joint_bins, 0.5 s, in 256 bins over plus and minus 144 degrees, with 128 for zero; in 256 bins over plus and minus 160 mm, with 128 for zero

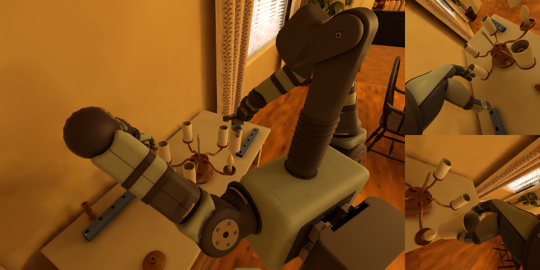R joints 165 -5 28 129 31 -8 40, 448 -130 1109, 1 1 -100, 91 -41 0, 45, tips 13 8 105, 20 67 105, 5 66 106, -9 36 47. L joints 150 33 7 104 0 -26 -62, 522 242 1089, -1 0 -100, -71 71 1, 63, tips 13 -1 105, 20 -77 105, 5 -77 105, -8 -34 55. Torso joints 793. Base. Camera -136 347 1642, 71 -38 -60, -49 -87 -2

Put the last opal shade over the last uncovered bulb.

127 132 136 129 133 129 125 98 128 128 128 128 128 128 128 128 128 128 128 128 128 128 128 128 128 128 128 201 128 128 128 128 128 128 128 128 128 128 128 128 128 128 128 128
